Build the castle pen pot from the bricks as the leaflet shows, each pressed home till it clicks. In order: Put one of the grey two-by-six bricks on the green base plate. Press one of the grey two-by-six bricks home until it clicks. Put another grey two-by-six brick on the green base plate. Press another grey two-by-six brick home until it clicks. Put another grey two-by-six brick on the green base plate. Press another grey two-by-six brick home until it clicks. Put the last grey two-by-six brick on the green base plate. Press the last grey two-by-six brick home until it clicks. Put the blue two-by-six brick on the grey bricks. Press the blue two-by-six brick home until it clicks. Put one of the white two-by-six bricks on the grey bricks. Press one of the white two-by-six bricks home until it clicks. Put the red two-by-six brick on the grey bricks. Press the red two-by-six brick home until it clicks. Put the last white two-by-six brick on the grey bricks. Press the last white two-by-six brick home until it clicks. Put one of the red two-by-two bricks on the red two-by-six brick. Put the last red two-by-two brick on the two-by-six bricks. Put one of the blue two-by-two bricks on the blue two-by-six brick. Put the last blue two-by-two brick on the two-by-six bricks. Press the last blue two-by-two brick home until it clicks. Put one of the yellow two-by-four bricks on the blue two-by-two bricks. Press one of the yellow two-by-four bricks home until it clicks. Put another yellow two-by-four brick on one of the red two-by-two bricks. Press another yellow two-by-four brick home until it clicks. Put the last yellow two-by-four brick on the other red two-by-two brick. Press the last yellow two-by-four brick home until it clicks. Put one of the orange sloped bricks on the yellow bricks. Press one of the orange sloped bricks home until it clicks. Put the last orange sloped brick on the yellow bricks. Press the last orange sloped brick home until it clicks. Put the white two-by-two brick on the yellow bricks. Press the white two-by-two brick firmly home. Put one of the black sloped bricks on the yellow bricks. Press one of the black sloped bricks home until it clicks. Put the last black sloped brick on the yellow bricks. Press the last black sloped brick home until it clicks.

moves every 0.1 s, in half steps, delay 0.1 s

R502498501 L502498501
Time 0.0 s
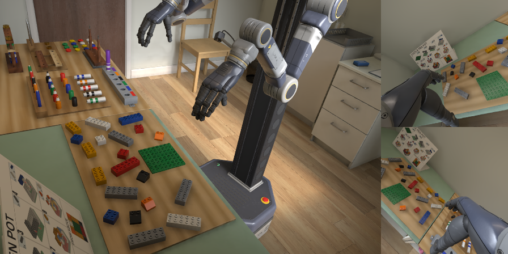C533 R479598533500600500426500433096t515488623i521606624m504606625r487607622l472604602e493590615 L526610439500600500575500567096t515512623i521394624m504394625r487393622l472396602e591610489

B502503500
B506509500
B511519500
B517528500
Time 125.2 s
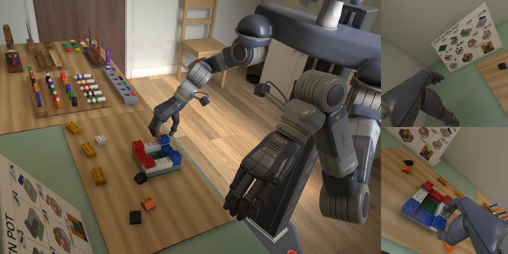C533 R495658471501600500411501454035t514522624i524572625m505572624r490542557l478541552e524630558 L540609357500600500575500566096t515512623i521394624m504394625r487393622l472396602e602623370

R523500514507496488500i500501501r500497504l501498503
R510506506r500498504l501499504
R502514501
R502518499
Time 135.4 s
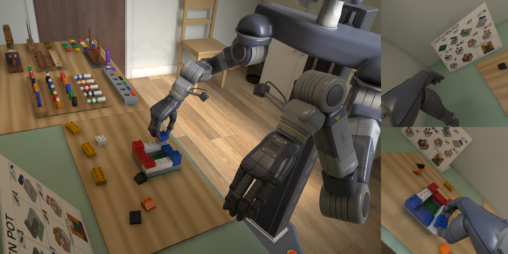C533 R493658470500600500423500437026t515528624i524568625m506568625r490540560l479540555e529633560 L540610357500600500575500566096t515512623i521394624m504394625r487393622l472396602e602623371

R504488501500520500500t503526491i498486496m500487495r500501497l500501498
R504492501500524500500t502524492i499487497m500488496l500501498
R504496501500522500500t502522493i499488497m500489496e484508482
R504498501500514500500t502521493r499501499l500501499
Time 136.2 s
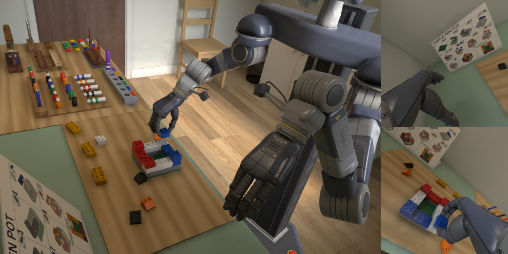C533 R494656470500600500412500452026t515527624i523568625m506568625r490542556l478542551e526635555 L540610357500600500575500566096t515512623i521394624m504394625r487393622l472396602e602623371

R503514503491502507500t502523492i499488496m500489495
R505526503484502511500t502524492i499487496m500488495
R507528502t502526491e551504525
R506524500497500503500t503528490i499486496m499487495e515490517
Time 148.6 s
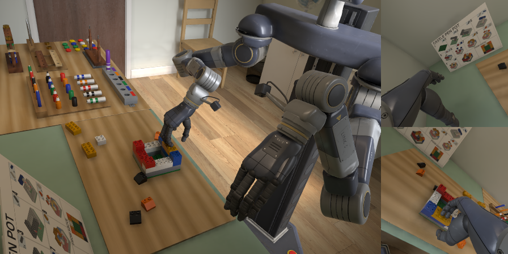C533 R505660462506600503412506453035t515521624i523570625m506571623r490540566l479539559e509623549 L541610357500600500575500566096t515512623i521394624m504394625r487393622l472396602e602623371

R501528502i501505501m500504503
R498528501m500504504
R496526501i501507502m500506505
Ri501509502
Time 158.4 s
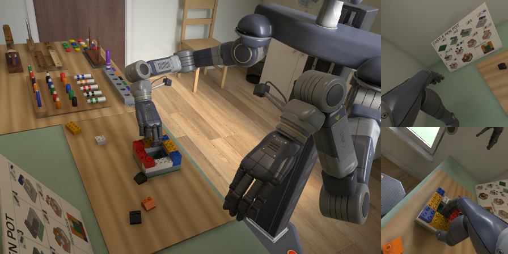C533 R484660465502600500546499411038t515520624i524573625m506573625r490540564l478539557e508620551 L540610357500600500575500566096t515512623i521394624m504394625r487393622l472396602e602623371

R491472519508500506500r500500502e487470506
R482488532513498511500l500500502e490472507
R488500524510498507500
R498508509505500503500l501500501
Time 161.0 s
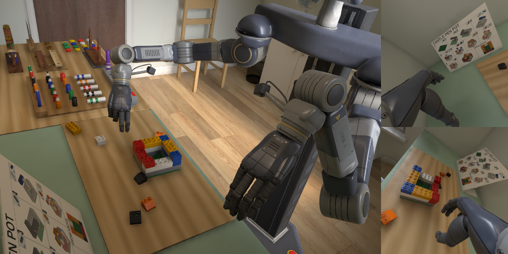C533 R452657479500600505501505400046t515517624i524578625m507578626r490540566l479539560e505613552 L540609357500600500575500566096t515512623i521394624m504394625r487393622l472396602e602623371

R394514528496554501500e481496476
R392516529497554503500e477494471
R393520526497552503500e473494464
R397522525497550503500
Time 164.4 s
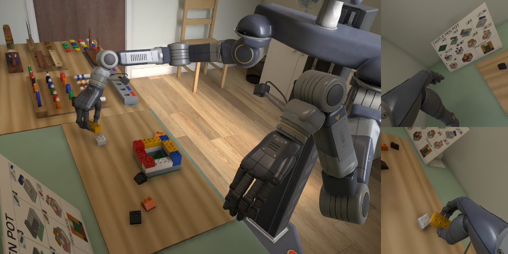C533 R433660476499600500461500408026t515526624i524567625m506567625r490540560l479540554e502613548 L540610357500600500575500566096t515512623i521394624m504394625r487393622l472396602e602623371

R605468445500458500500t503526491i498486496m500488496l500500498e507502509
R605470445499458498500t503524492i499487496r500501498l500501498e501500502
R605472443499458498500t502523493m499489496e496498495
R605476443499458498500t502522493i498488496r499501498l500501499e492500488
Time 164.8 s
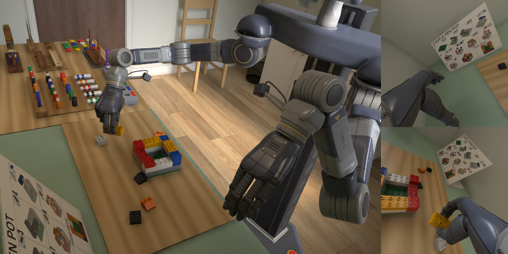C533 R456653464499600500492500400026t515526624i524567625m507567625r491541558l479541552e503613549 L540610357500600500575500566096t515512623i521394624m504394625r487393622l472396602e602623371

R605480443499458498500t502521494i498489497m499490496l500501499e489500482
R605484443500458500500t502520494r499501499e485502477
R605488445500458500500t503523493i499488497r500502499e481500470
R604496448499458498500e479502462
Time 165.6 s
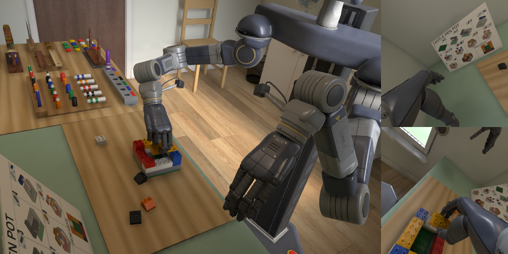C533 R494654444500600501545501411026t515526624i524567625m507567625r490543556l478542551e498615539 L540610357500600500575500566096t515512623i521394624m504394625r487393622l472396602e602623371

R508506498
hold
hold
Rt503524493m499489496
hold
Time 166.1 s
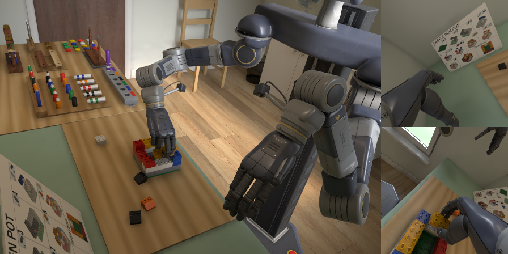C533 R495655443500600500546500411026t515526624i524567625m506567625r490543556l478542551e498616538 L540610357500600500575500566096t515512623i521394624m504394625r487393622l472396602e602623371

R501500502
hold
R501500502t502523493i498488497
hold
hold
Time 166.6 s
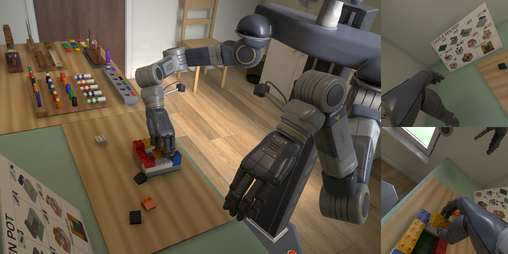C533 R495655443500600500545500411026t515526624i524567625m506567625r490543556l478542551e498616538 L540610357500600500575500566096t515512623i521394624m504394625r487393622l472396602e602623371

R502502501495498505500t503522493m500490496
R504508501491498513500i499489496
R505512503493500510500
R503512503495500505500
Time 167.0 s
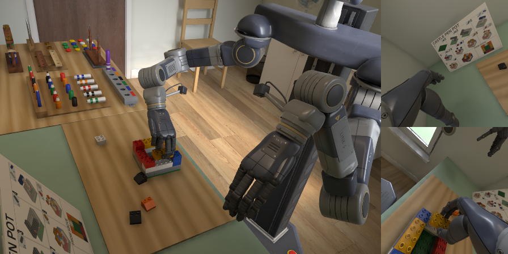C533 R495657443494600496546499411026t515526624i524567625m507567625r490543556l478542551e501618541 L540610357500600500575500566096t515512623i521394624m504394625r487393622l472396602e602623371

R505508503499500502500
R507504502t502525492i498487497m499488496
R504502501503500495500
R500504500506500490500m499488495
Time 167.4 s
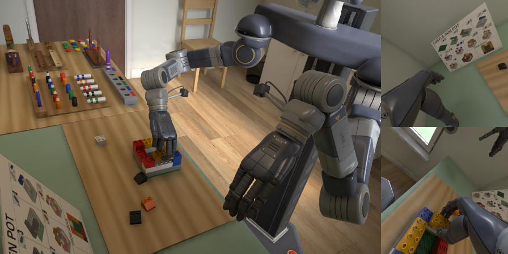C533 R495659444494600496546499411026t515526624i524567625m506567625r490543556l478542551e501619541 L540610357500600500575500566096t515512623i521394624m504394625r487393622l472396602e602623371

R498508499506500490500
R499514498506500490500t503523493m499489496
R500510500i498488496
Rt503522493m500490496
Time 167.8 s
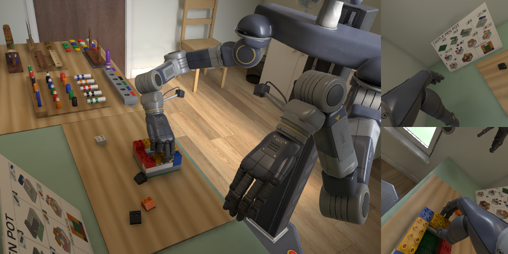C533 R495661443501600500546499411026t515526624i524567625m506567625r490543556l478542551e500620538 L540610357500600500575500566096t515512623i521394624m504394625r487393622l472396602e602623371

Ri498489496
hold
hold
R502502499500498500500t502524492i499487497m499489496
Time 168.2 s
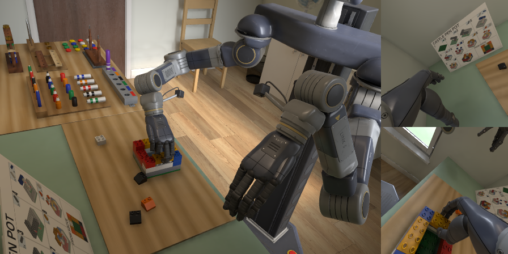C533 R495661444501600500546499411026t515526624i523567625m506567625r490543556l478542551e500620539 L540610357500600500575500566096t515512623i521394624m504394625r487393622l472396602e602623371

R502506499t502525492
R501506502
R501502504i498487496
R502500501t502523493
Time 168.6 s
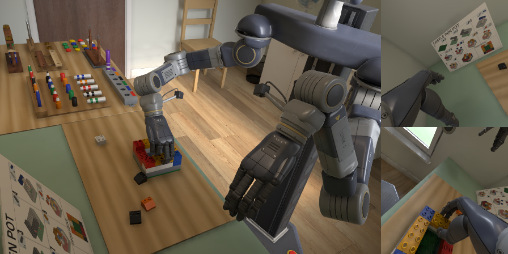C533 R495662444501600500547499412026t515526624i524567626m506567625r490543556l478542551e500620538 L540610357500600500575500566096t515512623i521394624m504394625r487393622l472396602e602623371

R503502497
R502502499t502522493i499488496m500490496
R501502502
hold
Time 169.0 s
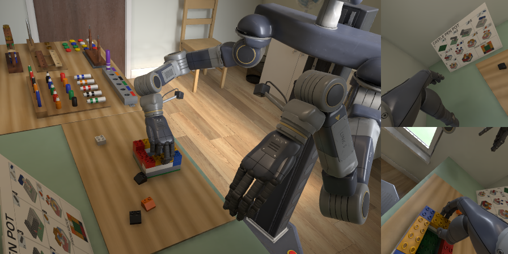C533 R495662444501600500547499412026t515526624i524567625m506567625r490543556l478542551e500620538 L540610357500600500575500566096t515512623i521394624m504394625r487393622l472396602e602623371

Rt502523493m500489496
Rt502524492
hold
Rt502519495i498490498m499491497
Rt500506499i499497499m500497499
Rt500499500i500501500m500501500
Rt500498500i500502500m500502500
Rt500497500i500503500m500503500
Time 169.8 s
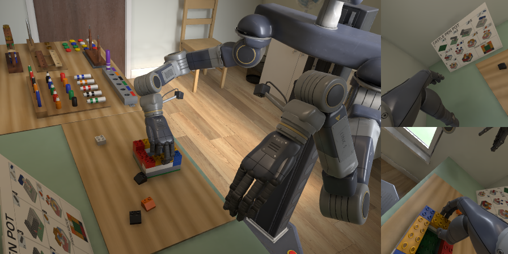C533 R495662444501600500547499412030t515524624i524569625m507569625r490543556l478542551e501620538 L540610357500600500575500566096t515512623i521394624m504394625r487393622l472396602e602623371

Rt500496500i500504500m500504500
R502500501t500497500m500503500
Rm500502500r500498504l500499504e496492499
Rr500499504l500499503
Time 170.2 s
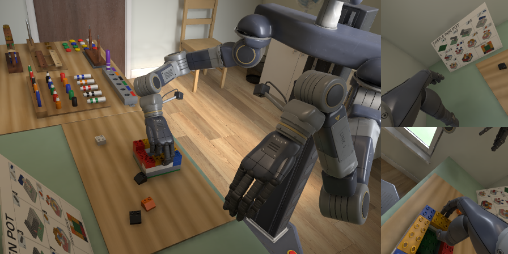C533 R495663444501600500547499412037t515520624i524572625m507572625r490542557l478541552e500620539 L540610357500600500575500566096t515512623i521394624m504394625r487393622l472396602e602623371

Rr500498507l501498506
R500496500l500499503
Rr500499505l500500503
R502492501r500500502l500500502
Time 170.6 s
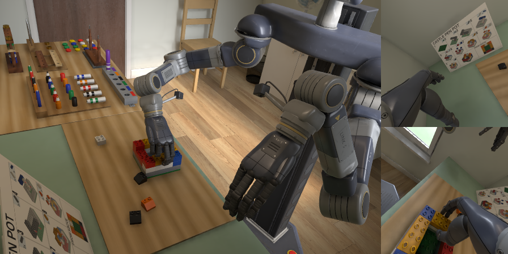C533 R495662444501600500547499412037t515520624i524573625m507573625r490540564l478540557e500619539 L540610357500600500575500566096t515512623i521394624m504394625r487393622l472396602e602623371

R502478501r500500502l501499502
R499464504502500501500l501500501
R491472519510500506500l501500501
R484488532517500510500l500500501
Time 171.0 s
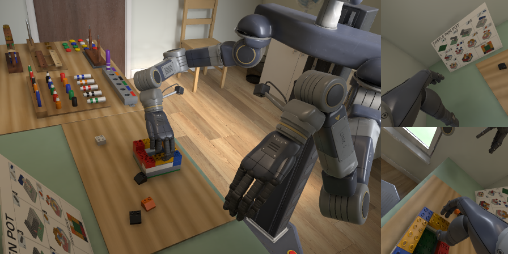C533 R493657446499600503547503412037t515520624i524573625m507573625r490540566l479539559e499616539 L540610357500600500575500566096t515512623i521394624m504394625r487393622l472396602e602623371

R488500524512500507500
R498508509
R501514502
R502518501
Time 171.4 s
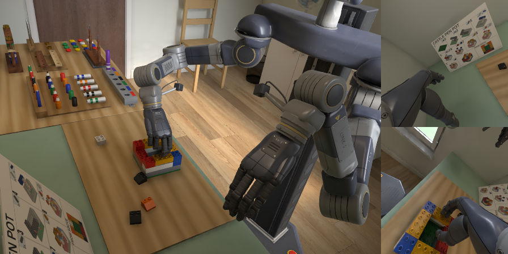C533 R492658449496600508546509412036t515520624i524572625m507572625r490540566l479539560e498614539 L540610357500600500575500566096t515512623i521394624m504394625r487393622l472396602e602623371

R501520504
R500524506i500503500m500503501
R498528507i500504501m500503502e500500500
R500528506m500504502
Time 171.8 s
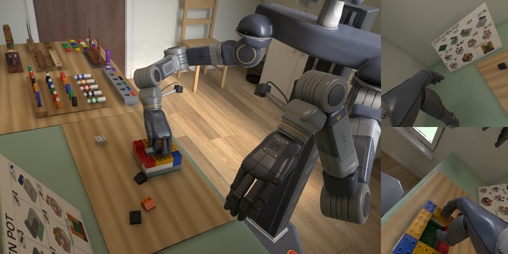C533 R492660449497600506547507412035t515520624i524570624m506570623r490540566l479539560e499615540 L541610357500600500575500566096t515512623i521394624m504394625r487393622l472396602e602623371

R501526502i500506501m500505503
R503526497i500507502m500506504
Ri500508502
Ri500510502m500509505
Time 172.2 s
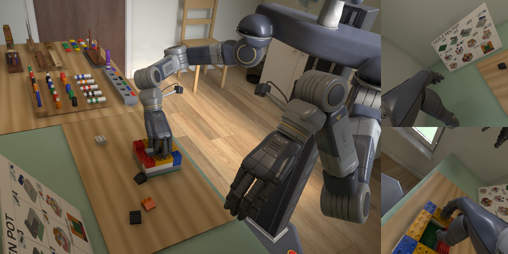C533 R492660448497600506546506412032t515520624i523567624m506568623r490540566l479539560e499615540 L541610357500600500575500566096t515512623i521394624m504394625r487393622l472396602e602623371

Ri500512502m500511505
Ri501514502m500512505
R499522502i501515502m500513506
R496502509i501516502m501514506
R493480510507504502500t500497500i501520501m501518505
R495472489504518501500i501516500m500516503
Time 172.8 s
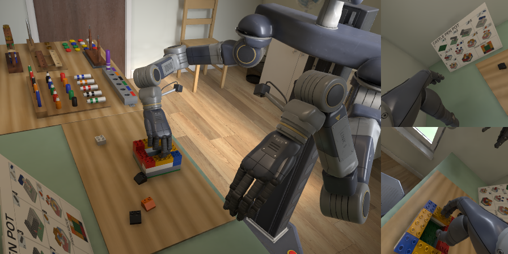C533 R491658450497600508546508411045t515520624i524580626m507579628r490540566l479539560e498614540 L540610357501600500575500566096t515512623i521394624m504394625r487393622l472396602e602623371

R498474463500534500500i500506500m500508500
R498482440498552501500i500493500m500494498e483484476
R495490424496566501500i500490500m500490497
R492500415496574501500i500492499
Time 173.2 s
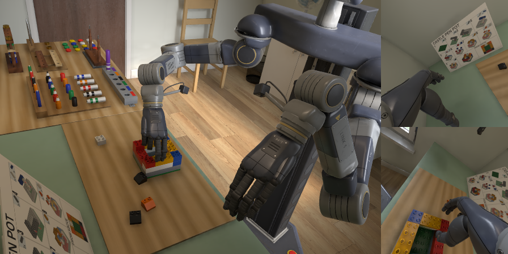C533 R490654437500600507510507401048t515517624i524581626m507580627r490540566l479539560e495611535 L541609357500600500575500566096t515512623i521394624m504394625r487393622l472396602e602623370

R493508410494578502500
R493514410494578502500i500498500
R496520412495578504500
R496530418495572505500
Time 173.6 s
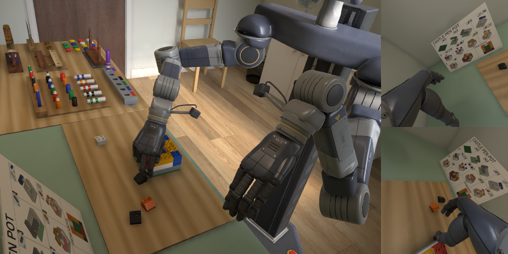C533 R488657418502600504453504412045t515517624i524577625m506577626r490540566l479539560e491612517 L540610357500600500575500566096t515512623i521394624m504394625r487393622l472396602e602623371

R496540428495564505500m500499500e504522403
R497546451497546503500
R499544473499526502500
R500528492499512502500
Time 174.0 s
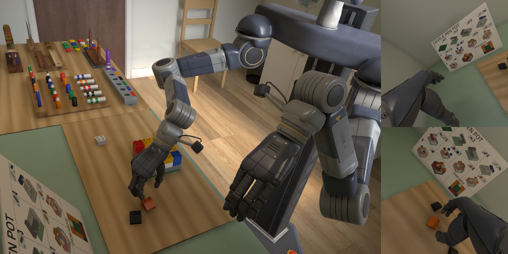C533 R487666406501600501426502433044t515517624i524576626m506577626r490540566l479539560e493617501 L540610357500600500575500566096t515512623i521394624m504394625r487393622l472396602e602623371

hold
R502500501
hold
R502502501
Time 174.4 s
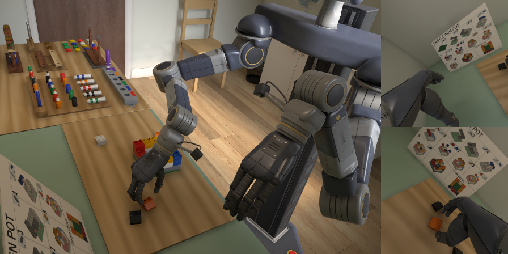C533 R487667405500600500425501434044t515517624i524576626m506577626r490540566l479539560e493618501 L540610357500600500575500566096t515512623i521394624m504394625r487393622l472396602e602623371

R501510502
R500518500500498500500
R500524500
R501526502t500504500i500495500m500495500
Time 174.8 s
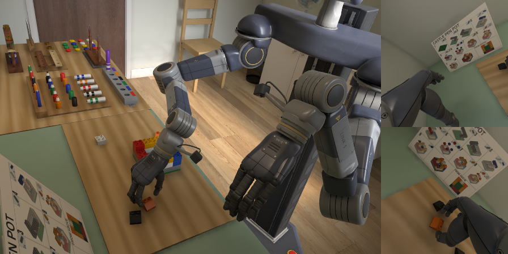C533 R487671405500600501425501434044t515517624i524576626m506577626r490540566l479539560e494620501 L540610357500600500575500566096t515512623i521394624m504394625r487393622l472396602e602623371

R502520501m500494500
R502512501t500508500i500491500m500491500
Rt500509500i500494500m500494500e499498498
R501502502t500503500i500494500m500494500
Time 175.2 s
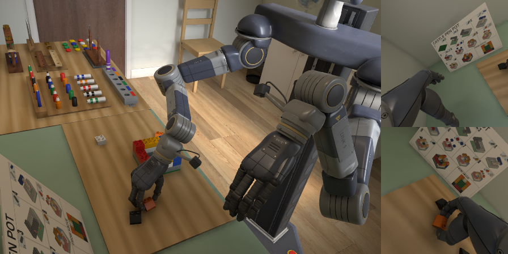C533 R487674405500600501425501434029t515524624i524568626m506568626r490540566l479539560e494621501 L540610357500600500575500566096t515512623i521394624m504394625r487393622l472396602e602623371

R501500502t501504499i499496499m500496499
R501494502t502517495i498490497m499491496r500500498l500500498
R503466503t503530489i498486495m499486493r500500497l501500497
R505438511498502501500t503531489i498485495m499486494r500500497e487474506
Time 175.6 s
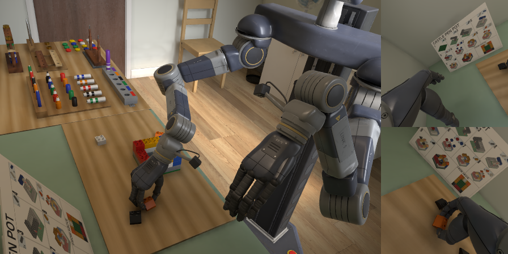C533 R487672405500600501425501434026t515525624i523566625m506566625r490540564l479539558e494620501 L540610357500600500575500566096t515512623i521394624m504394625r487393622l472396602e602623371

R515428539498506501500t503532489i498484495m500485494r500500497l501501497e486472525
R527432567500510500500r500500497e489480543
R534444584500514500500t503530489r500500497l500500498e496490551
R537454593502514499500t502527491i498486496m499487495r500500497l500500498e500496558
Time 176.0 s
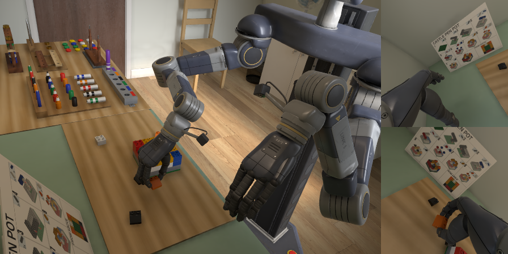C533 R492657418500600500421500439026t515526624i524566625m507566625r490540561l479540555e492615510 L540610357500600500575500566096t515512623i521394624m504394625r487393622l472396602e602623371

R537462595502514499500t502524492i499487496m499488495l500500498e504498559
R539470595500516500500t502522493i499488497m499489496r500501497l500501498e509500560
R539478593500516500500t502521494i499489497m499490496l500501498e513504559
R535486588502514499500t502520494e515506554
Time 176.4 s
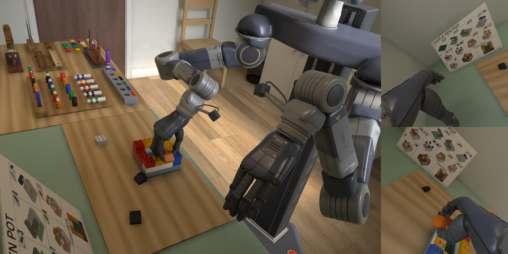C533 R500650439499600499414499449026t515525624i524566625m506566625r490541557l479541552e493615524 L540610357500600500575500566096t515512623i521394624m504394625r487393622l472396602e602623371

R528498569501510498500i498490497r499501499l500501499e517506545
R522506548501508498500
R513506525502504499500t502521494r500501499
Rt502523493i499488497m500489496r500502499
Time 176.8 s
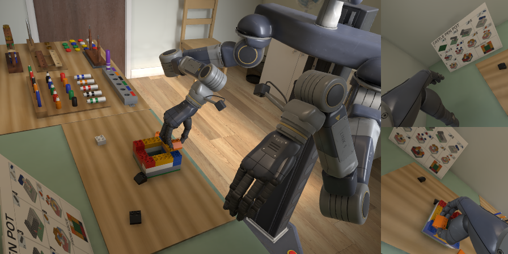C533 R504651450500600500411500454026t515525624i523567625m506566625r490542556l478542551e496617532 L540610357500600500575500566096t515512623i521394624m504394625r487393622l472396602e602623371

hold
hold
R502514501
R502530501500498500500
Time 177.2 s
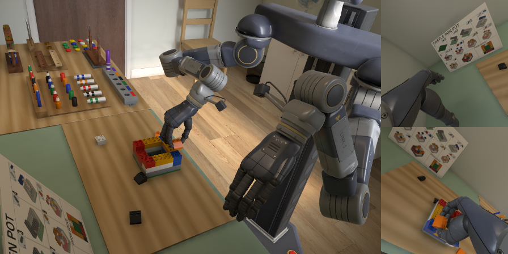C533 R504652450500600500411500454026t515525624i524566626m507566625r490543556l478542551e497617532 L540610357500600500575500566096t515512623i521394624m504394625r487393622l472396602e602623371

R504532501t502522494
R504526501
R502516499
R499504498t502521494i498490497m499490496
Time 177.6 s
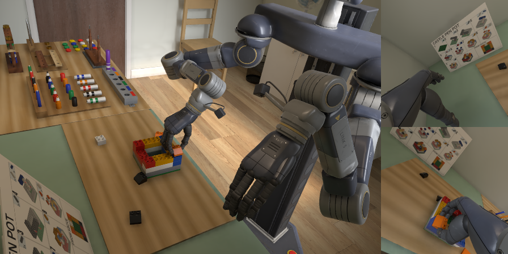C533 R505658450500600500412500453026t514525624i524566625m507566625r490543556l478542551e498620534 L540610357500600500575500566096t515512623i521394624m504394625r487393622l472396602e602623371

R498502501
R499502502
R501500504
R504500505t502523493i499490497
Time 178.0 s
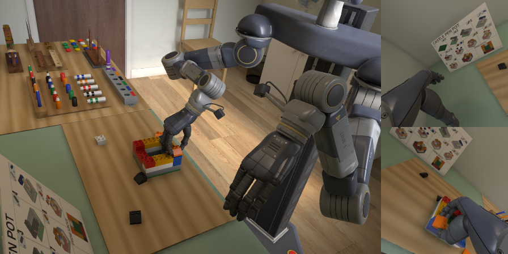C533 R505658450500600500412500453026t515525624i524566625m506566625r490543556l478542551e499620534 L540610357500600500575500566096t515512623i521394624m504394625r487393622l472396602e602623371

R505502503
R504504499t502527491i498487496m500488495
R504510499502500501500t503532488i498483495m500484494
R501514498505500503500t504533487i498483494
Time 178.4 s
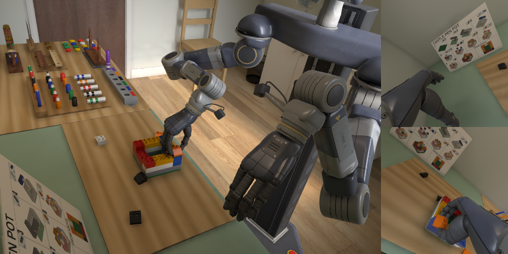C533 R505658450499600501412500453026t514526624i524566625m507566625r490543556l478542551e499620534 L541609357500600500575500566096t515512623i521394624m504394625r487393622l472396602e602623371

R501514498505500503500t504533487
Rm499484493
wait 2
R502508499t502518495i499492498m499492497
R502506499t500501500i500500501m500500501
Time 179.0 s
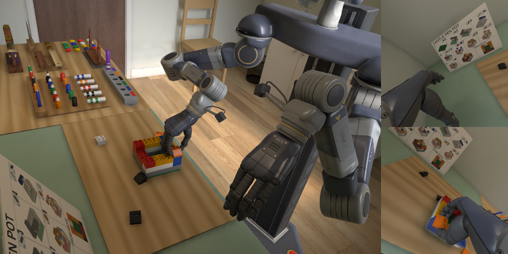C533 R505659450498600502412499453026t514525624i524566625m507566625r490543556l478542551e498620532 L541610357500600500575500566096t515512623i521394624m504394625r487393622l472396602e602623371

R502504499t500499500i500502500m500502500
R502502501t500498500i500503500m500503500
R502500501t500497500i500505500m500504500
R502494501500498500500t500497500i500506500m500505500r500499502l500499501
R502476501500494500500t501498500i500506500r500497503l500500503e492482500
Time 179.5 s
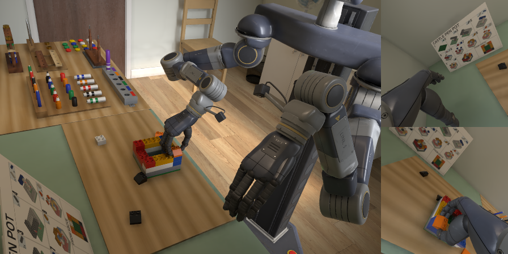C533 R505659450498600503412500453033t514521624i524569625m507570625r490543556l478542551e498620532 L540610357500600500575500566096t515512623i521394624m504394625r487393622l472396602e602623371

R501460502500488500500i500503500r500499505l500499503
R499464504501470498500t501500500m499501500r500499503l501497504
R498478507501450498500r500500502l501498505
R497486511501436498500r500499505
